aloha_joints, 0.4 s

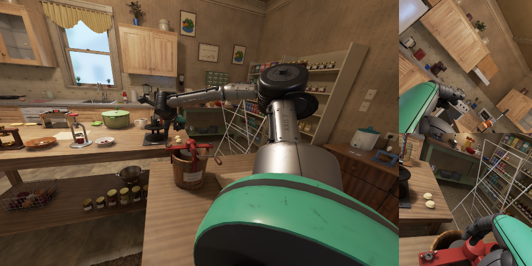R joints -2 126 2 105 71 -74 114, 479 -536 1156, 27 -18 -95, 13 -97 22, 71, tips 15 4 125, 23 89 125, 6 89 125, -10 40 66, -22 39 60. L joints 17 -5 13 135 14 -45 67, 530 255 1244, 83 -54 9, -51 -82 -25, 96, tips 15 12 123, 21 -106 124, 4 -106 125, -13 -107 122, -28 -104 102. Torso joints 283. Base. Head -60 18. Camera 80 -81 1387, 45 -82 -35, -86 -50 7
[0.296, -0.079, 0.225, 2.352, 0.236, -0.781, 1.161, 1.00, 0.015, 0.012, 0.123, 0.021, -0.106, 0.124, 0.004, -0.106, 0.125, -0.013, -0.107, 0.122, -0.028, -0.104, 0.102, -0.043, 2.207, 0.027, 1.837, 1.235, -1.295, 1.993, 0.73, 0.015, 0.004, 0.125, 0.023, 0.089, 0.125, 0.006, 0.089, 0.125, -0.010, 0.040, 0.066, -0.022, 0.039, 0.060, 0.283, 0.000, 0.000, 0.000, -1.048, 0.320]

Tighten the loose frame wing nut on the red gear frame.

[0.298, -0.080, 0.225, 2.352, 0.234, -0.782, 1.161, 1.00, 0.015, 0.012, 0.123, 0.021, -0.106, 0.124, 0.004, -0.106, 0.125, -0.013, -0.107, 0.122, -0.028, -0.104, 0.102, 0.173, 2.180, -0.107, 1.992, 1.173, -1.258, 1.868, 0.73, 0.015, 0.004, 0.125, 0.023, 0.090, 0.125, 0.006, 0.089, 0.125, -0.010, 0.041, 0.066, -0.021, 0.039, 0.060, 0.283, 0.000, 0.000, 0.000, -1.046, 0.320]
